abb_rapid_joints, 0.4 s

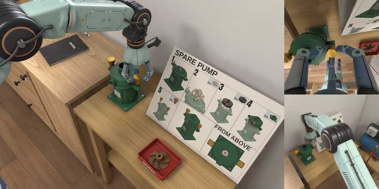R joints -7 42 62 -1 68 124, 612 74 957, -1 0 -100, -45 -89 0, 31, tips 0 -24 146, 20 12 146, -20 12 146. Torso joints 257. Camera 274 -511 1625, 34 56 -75, 84 -54 -2
MoveAbsJ [-6.9,42.3,61.6,-1.2,67.7,124.0], vmax, fine, tool0;
g_MoveTo 30.7;
Set_thumb [0.0,-23.6,145.6];
Set_index [19.9,11.7,145.8];
Set_middle [-20.0,12.1,145.9];
Set_torso [256.7];

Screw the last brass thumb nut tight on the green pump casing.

MoveAbsJ [-6.8,42.3,61.5,-1.0,67.7,70.5], vmax, fine, tool0;
g_MoveTo 35.0;
Set_thumb [0.0,-25.8,146.7];
Set_index [21.9,12.7,145.8];
Set_middle [-22.4,13.4,146.4];
